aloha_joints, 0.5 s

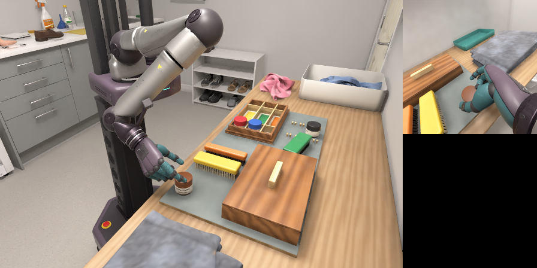R joints -13 74 -49 128 -35 -94 99, 466 -73 887, 39 67 -63, 86 -50 0, 44, tips 15 6 124, 14 87 125, 6 43 74, -10 40 66, -22 39 60. Torso joints 730. Base. Camera 963 -409 1359, -66 55 -51, 64 77 0
[-0.220, 1.294, -0.851, 2.231, -0.610, -1.649, 1.723, 0.46, 0.015, 0.006, 0.124, 0.014, 0.087, 0.125, 0.006, 0.043, 0.074, -0.010, 0.040, 0.066, -0.022, 0.039, 0.060, 0.730, 0.000, 0.000, 0.000]

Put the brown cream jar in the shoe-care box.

[-0.198, 1.339, -0.809, 2.198, -0.575, -1.650, 1.700, 0.46, 0.015, 0.006, 0.124, 0.014, 0.087, 0.125, 0.006, 0.044, 0.074, -0.010, 0.040, 0.065, -0.021, 0.039, 0.060, 0.730, 0.000, 0.000, 0.000]
